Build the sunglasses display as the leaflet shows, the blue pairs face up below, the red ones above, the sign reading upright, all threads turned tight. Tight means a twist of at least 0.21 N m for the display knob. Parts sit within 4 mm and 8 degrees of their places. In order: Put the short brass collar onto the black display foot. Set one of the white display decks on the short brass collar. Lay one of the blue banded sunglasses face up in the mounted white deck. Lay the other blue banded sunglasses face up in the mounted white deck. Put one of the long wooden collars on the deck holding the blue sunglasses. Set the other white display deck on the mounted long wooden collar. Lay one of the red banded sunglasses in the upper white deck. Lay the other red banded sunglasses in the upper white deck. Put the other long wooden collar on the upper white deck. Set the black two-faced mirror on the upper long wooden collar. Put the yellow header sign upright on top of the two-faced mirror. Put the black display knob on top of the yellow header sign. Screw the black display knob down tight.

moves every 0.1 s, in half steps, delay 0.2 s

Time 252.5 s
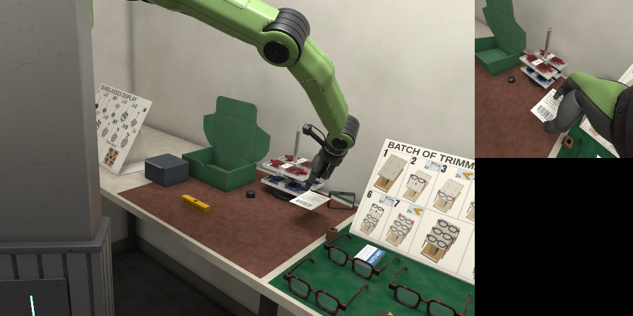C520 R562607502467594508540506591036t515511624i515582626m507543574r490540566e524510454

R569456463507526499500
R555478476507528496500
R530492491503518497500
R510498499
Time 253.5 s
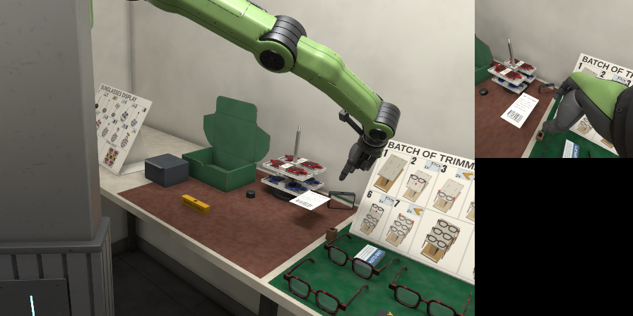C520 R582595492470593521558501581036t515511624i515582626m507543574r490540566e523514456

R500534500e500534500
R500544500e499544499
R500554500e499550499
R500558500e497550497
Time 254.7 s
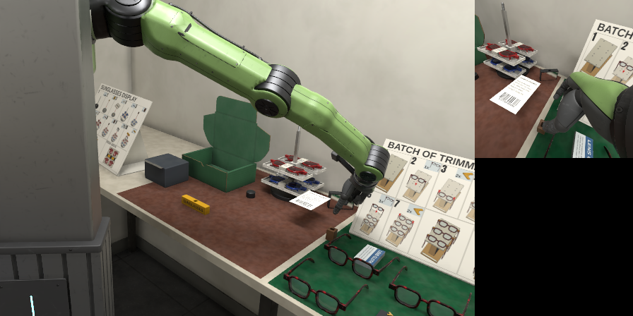C520 R581621492470593521559501581036t515511624i515582626m507543574r490540566e523539456

R500512500
R500502500
hold
hold
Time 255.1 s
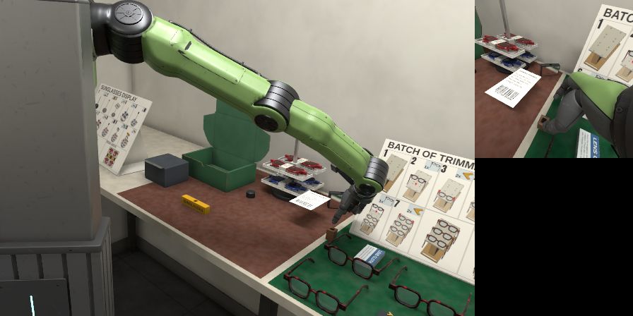C520 R582627492469593521558501581036t515511624i515582626m507543574r490540566e523546456

hold
hold
B500500493
B500500483
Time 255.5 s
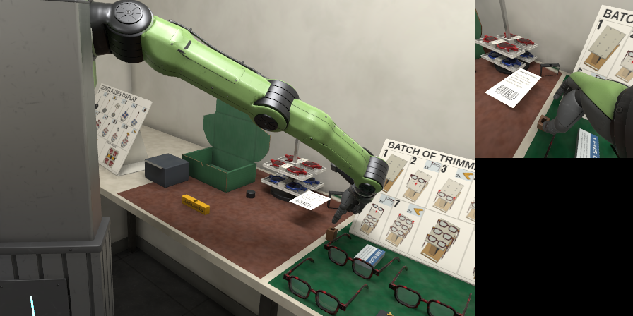C520 R582627492470593521558501581036t515511624i515582626m507543574r490540566e523545456

B500500477
B500500483
hold
hold
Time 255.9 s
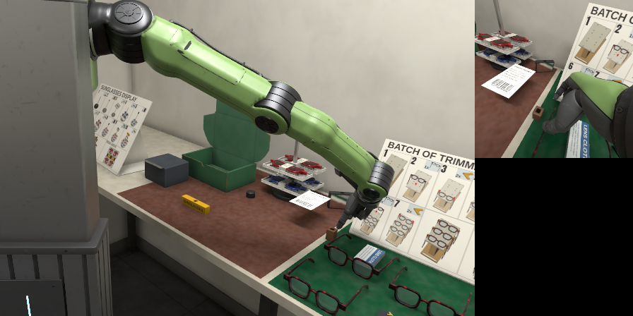C520 R584627482471593522563501578036t515511624i515582626m507543574r490540566e523545450

Rt500501500 B500500500
R497502503500500500500t500505500i500496500
R499504501
R499502501t500505500i500495500
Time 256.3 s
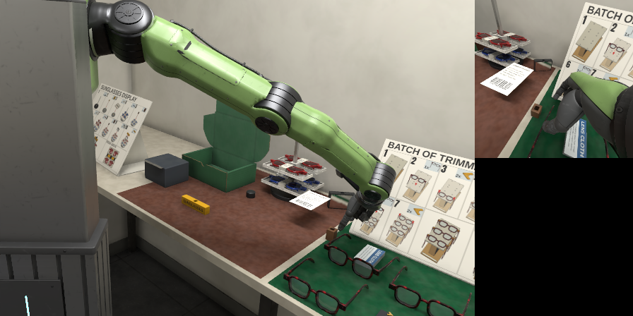C520 R584627483471593522563501578036t515512624i515582626m507543574r490540566e523546450

R499500501t500501500i500498500
Rt500505499i501494499m500500499r500500499
Rt500502500i500498500m500500501r500500501
R499502501t500503500i500495500m499500500r500500499
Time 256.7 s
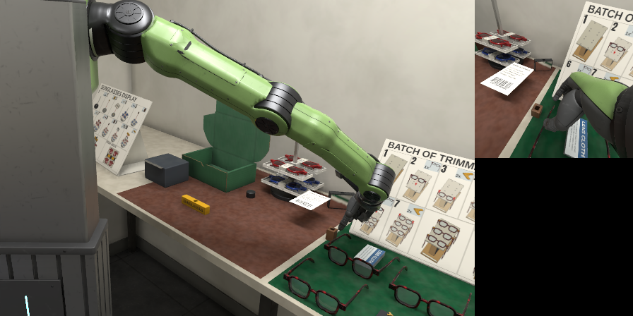C520 R583627483471593522563501578029t515517624i515577626m507543574r490540566e523546449

R488516516t500499500i500501500m500500501r500500501
R475530532t500499500
R472540534500500497500
R476542527497502494500
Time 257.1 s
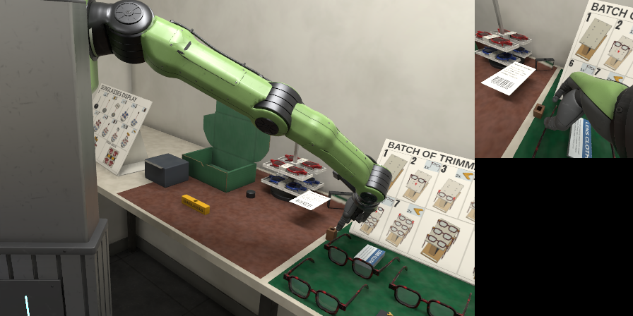C520 R582630485471593522563501578025t515519624i515574625m506543574r490540566e523546449

R485534516496502493500
R493522507497502494500
R497510503499500496500
hold
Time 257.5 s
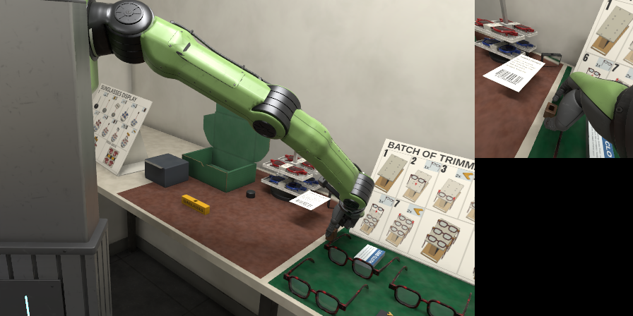C520 R578638490474594521563500577026t515518624i515575625m507543574r490540567e522547448

hold
Rt500504500i500497500
Ri500496500
Rt500504500i500496500
Rt500503500i500496500
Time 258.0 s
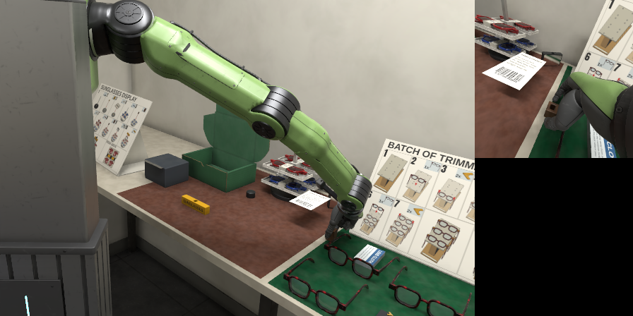C520 R577639490475595520563500577022t515521624i515573625m507543574r490540567e522548448

Rt500503500i500496500
Rt500503500i500496500
Rt500503500i500496500
Rt500503500i500496500
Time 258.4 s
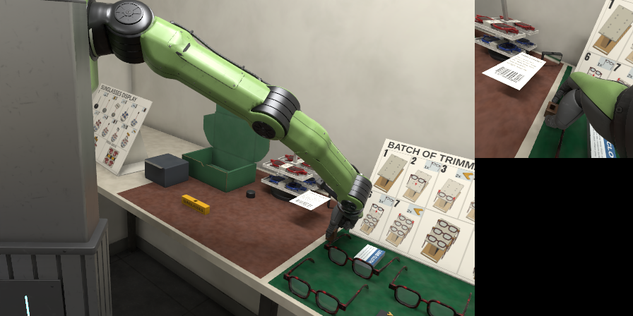C520 R577639490475595520563500577016t515524624i515568625m507543574r490540567e522548448

Rt500503500i500496500
Rt500504500i500496500
Ri500495500
Ri500496499r500500499
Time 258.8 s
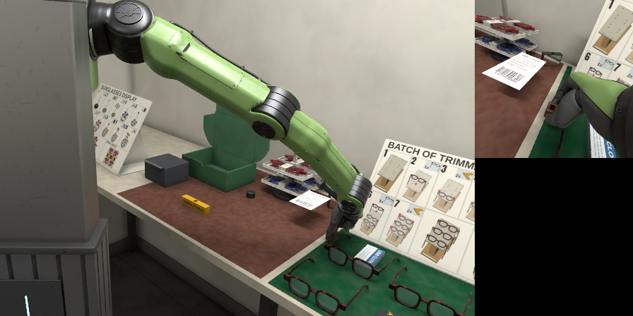C520 R578639490475595520563500577011t515527624i515564626m507543574r490540567e522548448

Rt500510497i501489496m500500497r500500497
Rt501518495i503483494
Rt502520494i503483494m500500497r500500497
Rt502520494i503482494m500500497r500500497
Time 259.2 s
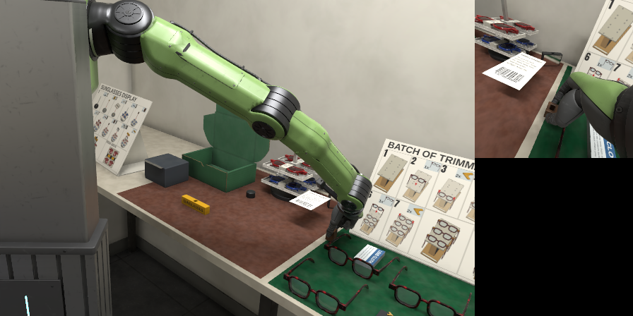C520 R578639490475595520563500577010t515528624i515562625m507543573r490540565e522548448

Rm500500497r500500497
Rm500500497r500500497
Rm500500497r500500497
hold
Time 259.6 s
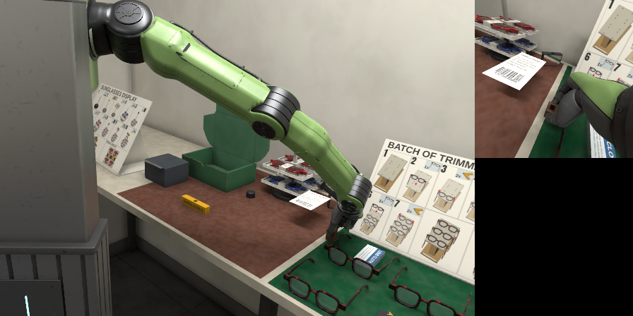C520 R577639490475595520563500577009t515529624i515562625m507543569r490540561e522548448

R500492500m500500497r500501497e500494500
R500478500e500480500
R497464500m500500497e500466500
R497452500m500501498r500501499e501454501
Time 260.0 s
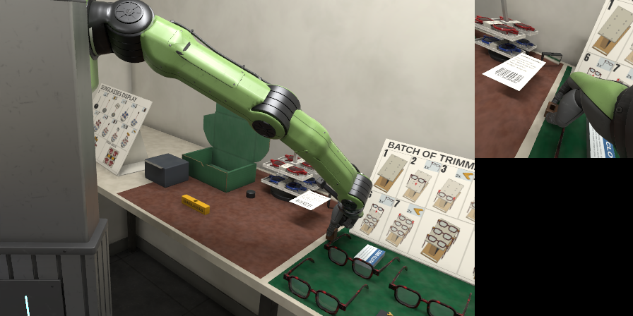C520 R578637490475595520563500577009t515529624i515562625m507544566r490541557e522547448

R497442500e504448501
R497444500e503450503
R497452500e500456500
R497454500e500458500
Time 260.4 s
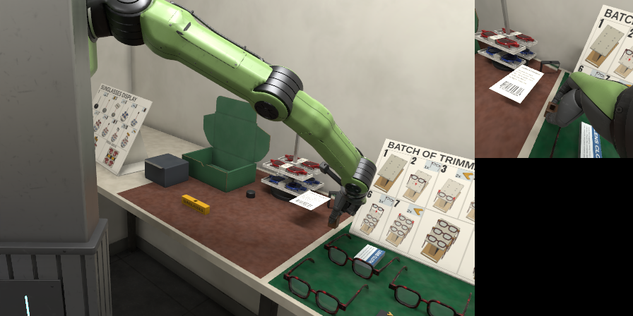C520 R578625490474595520563501578009t515529624i515562625m507545563r490542556e523535448

R496456499e500458500
R496454499e500456500
R497454500e500456500
R497460500e499460499
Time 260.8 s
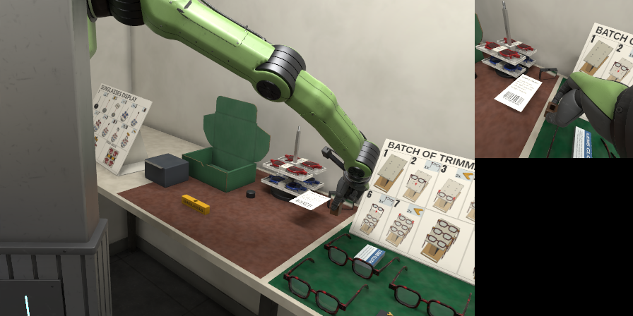C520 R578616490474595520563500578009t515529624i515562625m507545563r490542556e523525448

R497474500e496472499
hold
R500498500
hold
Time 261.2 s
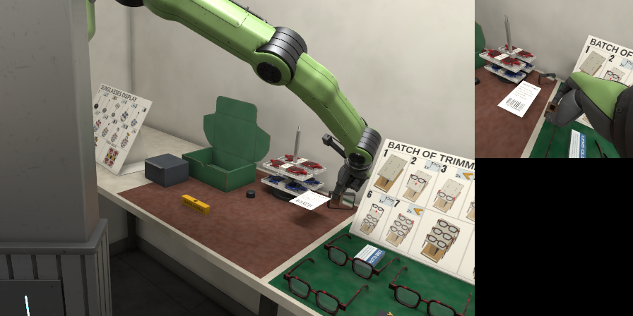C520 R577610490476595520563500578009t515529624i515562625m507545563r490542556e522519448

hold
hold
R498478523500492503500
R494456550499486504500
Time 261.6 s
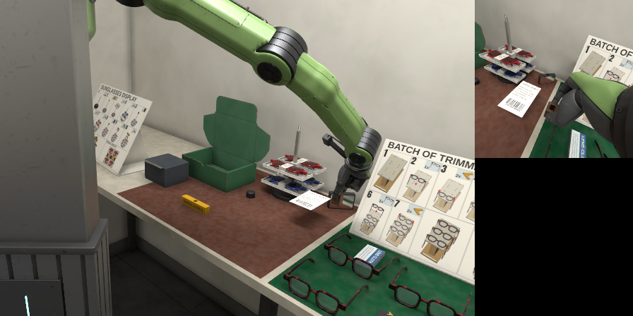C520 R577610490475595520563500577009t515529624i515562625m507545563r490542556e522519448

R493446577497484506500
R490444594497486503500
R489444603499488501500
R488444605501492501500
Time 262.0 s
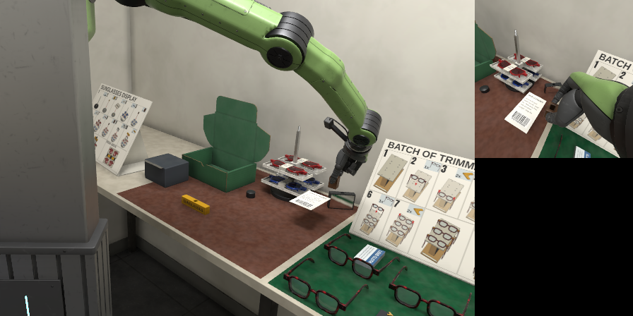C520 R576599505470594516554503584009t515529624i515562625m507545563r490542556e527509455

R488446605503498500500
R486446606504500499500
R486446606506504497500
R484446606504506499500
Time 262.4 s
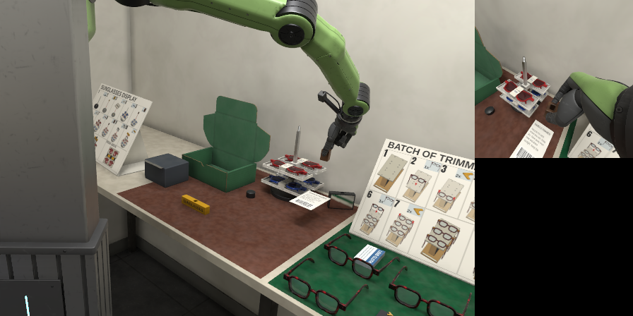C520 R573587529470594516551502586009t515529624i515562625m507545563r490542556e530499466

R478446601504508499500
R473448594503510500500
R470458580500512503500
R471472561499512504500
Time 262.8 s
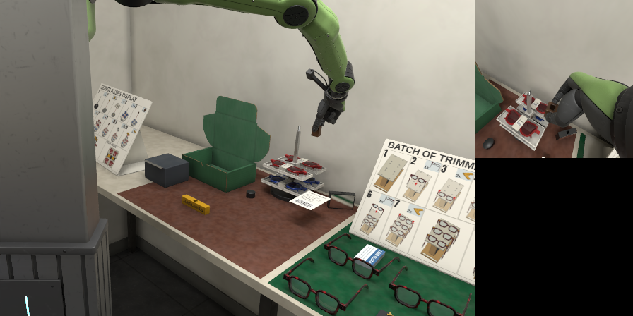C520 R569577549472594520556499583009t515529624i515562625m507545563r490542556e530492474

R482486533
R493496510501502501500
hold
hold
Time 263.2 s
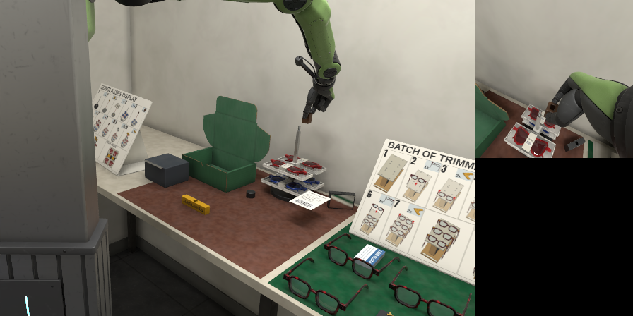C520 R564572560471593521561501579009t515529624i515562625m507545563r490542556e529484483

hold
hold
R490500510497502500500
R481504517496506499500
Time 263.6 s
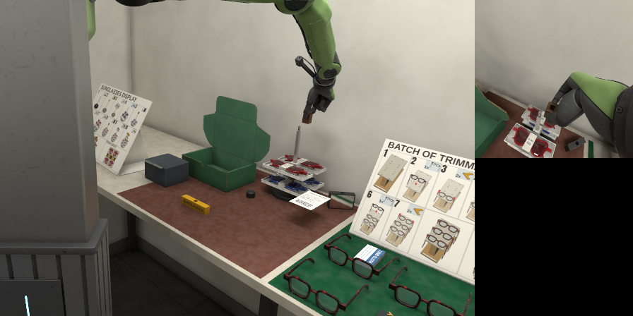C520 R564572560471593522561501579009t515529624i515562625m507545563r490542556e529484483

R478508520497508497500
R480512515499510496500
R486512509499508496500
R492508506499506496500
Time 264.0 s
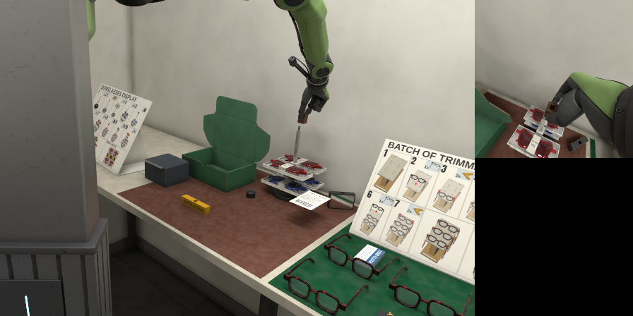C520 R560574563474594521566501575009t515529624i515562625m507545563r490542556e528482487

R497504503
hold
hold
R500500500500500500500
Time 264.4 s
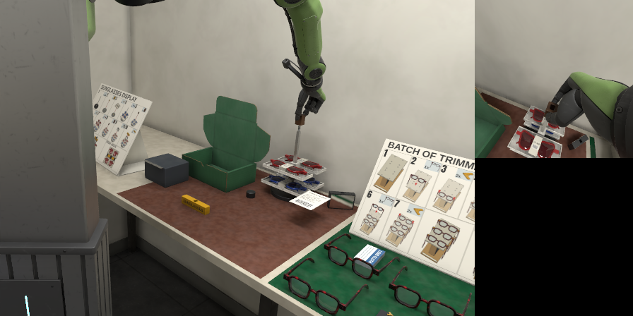C520 R559575564476595521568501574009t515529624i515562625m507545563r490542556e528481488

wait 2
R499502501
hold
R500504500
R500504500
R499506499
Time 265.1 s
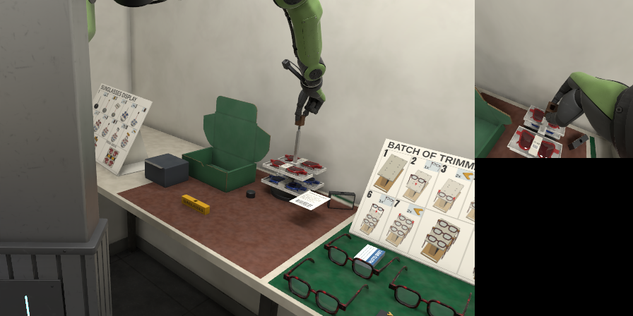C520 R559575564476595521568501574009t515529624i515562625m507545563r490542556e528481488

R499508499
R500508500
R500508500
R499508501
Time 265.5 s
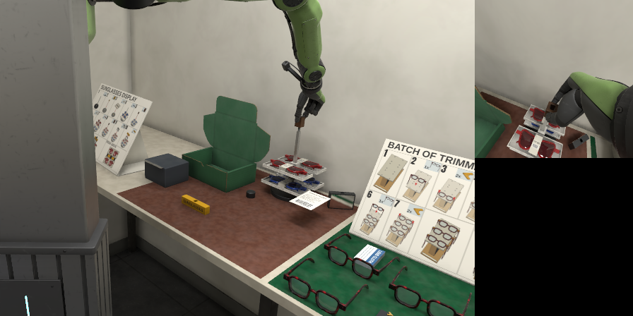C520 R559577564476595521568501574009t515529624i515562625m507545563r490542556e528483488

R499508501
R500510500
R500510500
R500508500
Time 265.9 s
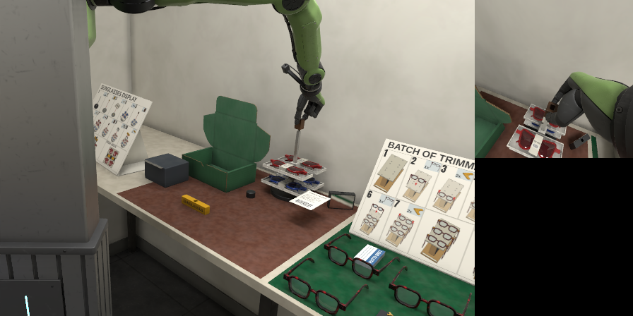C520 R559579564476595521568501574009t515529624i515562625m507545563r490542556e528485488

R500508500
R499508499
R499508499
R500508500
